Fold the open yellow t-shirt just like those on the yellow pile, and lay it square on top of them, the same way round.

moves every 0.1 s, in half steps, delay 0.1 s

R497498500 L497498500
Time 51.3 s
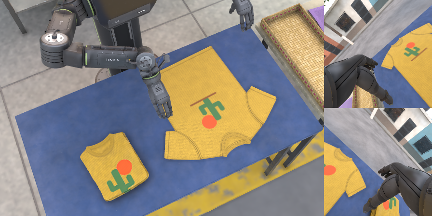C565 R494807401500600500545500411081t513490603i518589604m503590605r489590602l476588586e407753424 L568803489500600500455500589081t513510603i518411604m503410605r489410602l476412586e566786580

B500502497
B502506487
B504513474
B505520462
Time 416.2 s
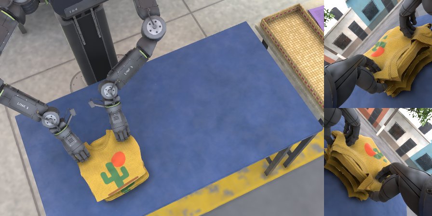C565 R412854372511599488566483427034t513516604i518563605m503563605r489562602l477563592e335773419 L447854390505599484470517594032t513483605i518439606m503439606r490440602l476438592e485795476

R507504496497500497500t500504500i500495500m500496501r500495500l500495500 L504504496496500499500t500500499i500507500m500506500r500505500l500505500e491516506
R506504494t500504500i500496500m500496501r500495500l500495500 L504506493t500499500i500507500m500506500r500505500l500505500e490514504
R506504494497500497500t500504500i500496500m500496501r500495500l500495500 L504506493496498499500i500508499m500506499r500506500l500506500
R506504494t500504500i500496500m500496500r500495500l500495500 L504506493496498499500t500498500i500508499m500506499r500506500l501506500
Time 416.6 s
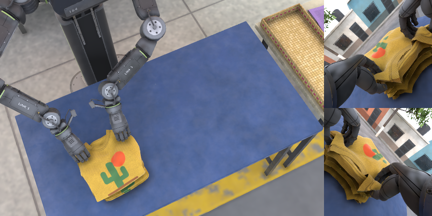C565 R413854371513598486566481427024t513521604i518557605m503557605r489557602l477557592e335774419 L447854389506598482470519594029t512486605i518446606m503444606r490445602l476444592e484797477

R509506494497500497500t500504500i500496500m500496500r500495500l500495500 L506506494496500499500i500508499m500506499r500506500l501506500
R509506494497500497500t500504500i500496500m500496500r500495500l500495500 L506506494496500499500m500505500r500506500l500506500
R509504494497500497500t500505500i500496500m500497501r500494500l500495500 L504506496496500499500i500506499m500505500r500506500l500505500
R507504496497500497500t500505500i500497501m500497502r500494500l500495500 L504506496494500497500i500506499m500504500r500506500l500505500
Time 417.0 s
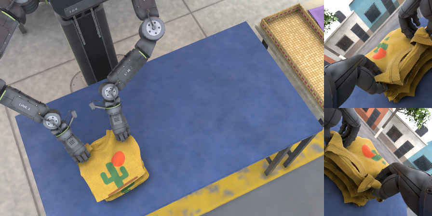C565 R414855369514598484566479428015t513524605i518551605m503551604r489551602l476550592e336776419 L448854387506598480470521593022t512486605i518453606m503450605r490453603l477451592e483798477

R506504494497500497500t499506500i500497501r500494500l500495500 L504506496494500497500m500505500r500506499l500506500
R504504496t499507500i500496501m500497501r500494500l501495500 Li500505499m500504500r500506499l500506500
Rt499508499i500495500m500496500r501494499l501495500 Lm500504500
Rt499504499i500493499m500496500r501494499l501496500 Li500504499m500505500
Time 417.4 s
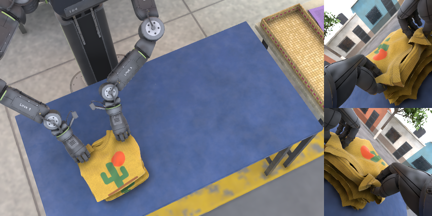C565 R415854368516597483565476428008t513526606i518547606m503547605r489544603l476544592e336777420 L448854386508597477470524592017t512485605i518458605m503455605r489460602l476458592e483798477

Ri500493498m500496500l500497500 Lm500505500
Ri500493498m500495500 Lt500491500i499499501m500501500
Rt500513497i499495499m500499500 Lt502475495i498507497m500505497
Rt502530488i498487494m501496497 Lt504460486i497515492m501510495
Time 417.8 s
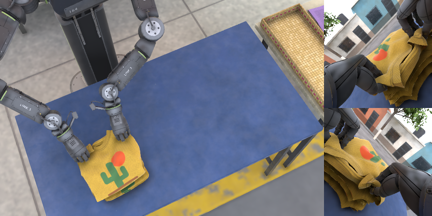C565 R416854368516597482565476428007t513524606i518543606m503544605r490540603l477540592e336777420 L448854386508597477470524592013t512485605i518461604m503457606r490462602l477460592e483798477

Rt505544476i497479489m501491494 Lt506454475i497522487m501514493
Rt506548469i497476486m501488494 Li497522486
Lt506458475m501512494
Rt506546470 Lt506458474i496523485m501512494
